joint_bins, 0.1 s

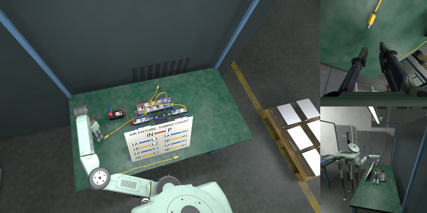R joints -71 110 95 71 68 112 41, 642 337 107, -35 -4 -94, -60 -75 26, 27. Torso joints 596. Base. Camera 283 103 1189, 39 -19 -90, -28 -96 8

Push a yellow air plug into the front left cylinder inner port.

134 132 138 129 128 125 139 57 128 128 128 128
